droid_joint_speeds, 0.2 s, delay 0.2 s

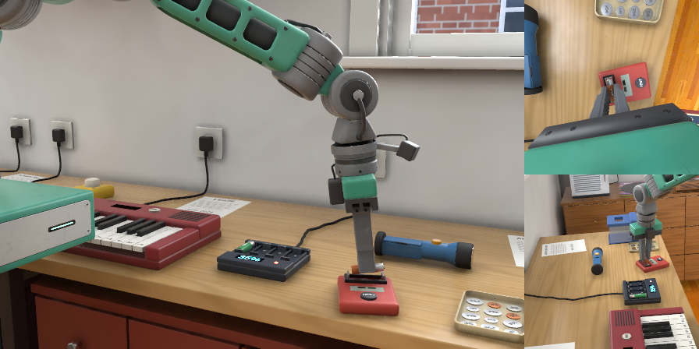R joints -35 40 22 62 2 48 14, 573 362 51, 13 5 -99, 34 -94 0, 13. Torso joints 490. Camera 791 -468 355, -43 88 -19, 90 43 1

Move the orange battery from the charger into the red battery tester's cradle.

[0.02, 0.05, -0.03, -0.05, -0.06, 0.09, 0.02, 1.00, 0.000]
